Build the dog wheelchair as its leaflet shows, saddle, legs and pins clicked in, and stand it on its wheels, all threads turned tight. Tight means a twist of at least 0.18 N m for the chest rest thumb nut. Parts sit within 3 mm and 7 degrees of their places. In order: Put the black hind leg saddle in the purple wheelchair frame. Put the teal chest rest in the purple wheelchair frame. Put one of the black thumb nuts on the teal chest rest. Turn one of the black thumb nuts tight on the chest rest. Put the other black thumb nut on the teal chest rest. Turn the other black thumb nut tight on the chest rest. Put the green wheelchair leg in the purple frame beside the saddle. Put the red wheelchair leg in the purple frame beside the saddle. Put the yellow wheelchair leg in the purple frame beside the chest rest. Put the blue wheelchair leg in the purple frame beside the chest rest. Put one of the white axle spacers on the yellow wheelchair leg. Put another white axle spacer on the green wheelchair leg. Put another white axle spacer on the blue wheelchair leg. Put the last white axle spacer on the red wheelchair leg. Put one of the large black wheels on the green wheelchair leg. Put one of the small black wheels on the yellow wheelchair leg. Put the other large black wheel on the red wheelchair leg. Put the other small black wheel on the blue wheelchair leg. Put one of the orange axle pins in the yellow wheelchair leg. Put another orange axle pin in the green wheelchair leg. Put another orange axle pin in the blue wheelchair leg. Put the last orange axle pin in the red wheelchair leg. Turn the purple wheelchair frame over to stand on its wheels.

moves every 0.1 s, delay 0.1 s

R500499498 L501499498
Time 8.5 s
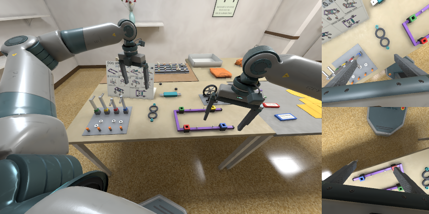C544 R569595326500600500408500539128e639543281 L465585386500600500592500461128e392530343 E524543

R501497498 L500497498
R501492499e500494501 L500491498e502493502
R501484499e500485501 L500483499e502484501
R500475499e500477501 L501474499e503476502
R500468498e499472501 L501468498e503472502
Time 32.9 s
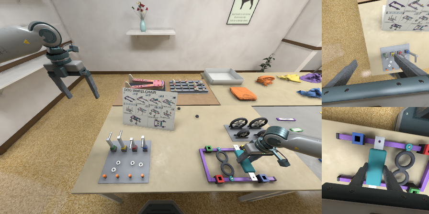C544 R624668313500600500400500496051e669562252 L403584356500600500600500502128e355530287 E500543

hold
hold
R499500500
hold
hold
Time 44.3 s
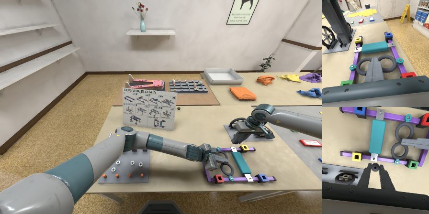C543 R621659338500600500400500496027e664564269 L599668313587549503503501400000e458617318 E500543

R502514496
hold
hold
hold
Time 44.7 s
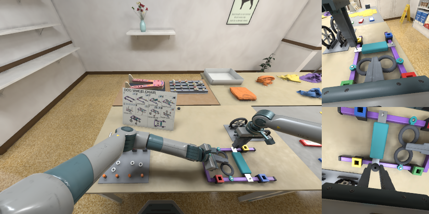C544 R622664335500600500400500496027e664565268 L600668313587549503503500400000e458617317 E500543

R499499499
hold
hold
hold
R499500500
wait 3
R500500499
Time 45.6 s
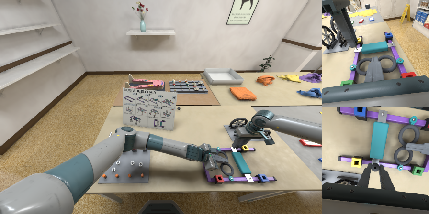C544 R622665335500600500400500496027e664565268 L600668313587549503503500400000e458617317 E500543

R500501499
R500503499
R500505500
R500507500
R500508500
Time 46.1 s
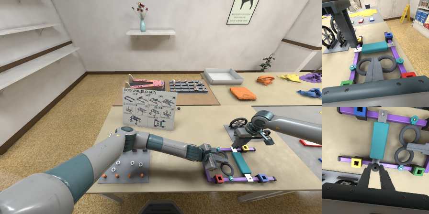C544 R622666335500600500400500496027e664566269 L600668313587549503503500400000e458617317 E500543

hold
R499502499
R499500499
hold
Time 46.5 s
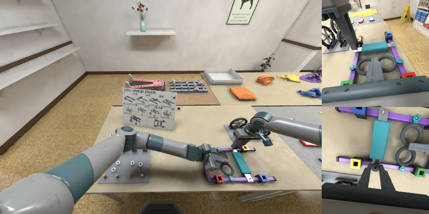C544 R622668335500600500400500496027e664566269 L600668313587549503503500400000e458617317 E500543

hold
R500503499
R500506499500504500500
R499505499500523500500
R499502500500546500500
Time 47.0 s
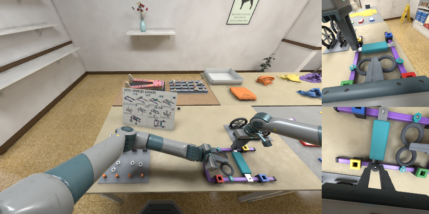C544 R622669335500600500400500499027e664567269 L600668313587549503503500400000e458617317 E500543

R499500499499562499500e499501503
R499499500500569499500
R499499500500571499500
R499499499500572499500
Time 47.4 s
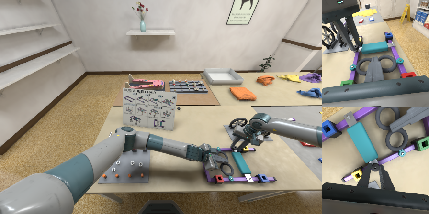C544 R622670335500600500430500571027e663568269 L599668313587549503503500400000e458617317 E500543

R499499499500572500500
R499499499500572500500e499501502
R499499499500572500500
R499499499500571500500
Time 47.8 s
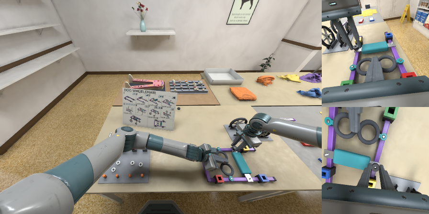C544 R622670335500600500507500600027e663568269 L599669313587549503503500400000e458617317 E500543

R499499499500571500500
R499499499500572500500
R499499499500572500500
R499499499500572500500e499502502
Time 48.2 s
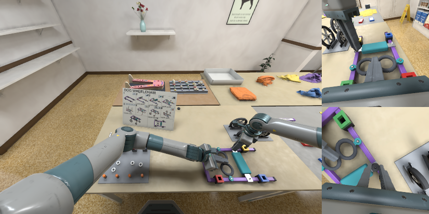C544 R622670335500600500572500570027e663569269 L599669313587549503503500400000e458617317 E500543

R499499499500572500500
R499499499500572500500
R499499499500572500500
R499499499500571500500
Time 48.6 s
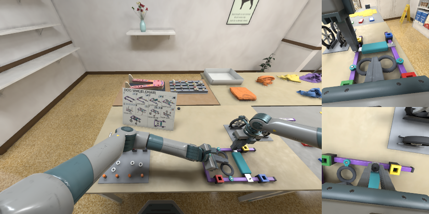C544 R622670335500600500600500493027e664569268 L599668313587549503503500400000e458617317 E500543

R499499499500571500500e499500503
R499499499499571500500
R499499499499572500500
R499499499500572500500
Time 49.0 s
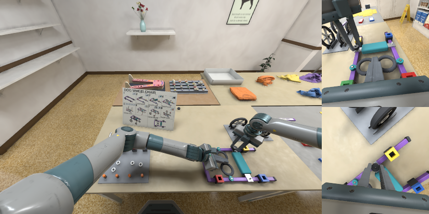C544 R623670335500600500561500421027e664570268 L600668313587549503503500400000e458617317 E500543

R499499499500572499500
R499499499500572499500
R499499499499572500500
R499499499500568500500
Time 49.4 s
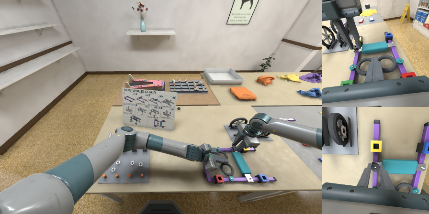C544 R622670335500600500482500402027e663571268 L599668313587549503503500400000e458617317 E500543

R499499499500548500500
R499498499500526500500e499499503
hold
hold
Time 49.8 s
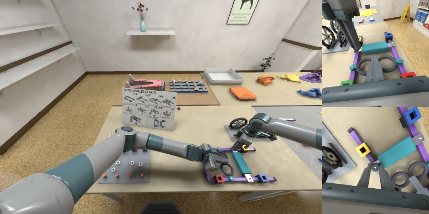C544 R622670335500600500435500424027e663572267 L599668313587549503503500400000e458617317 E500543

hold
hold
R499498499500500500511
hold
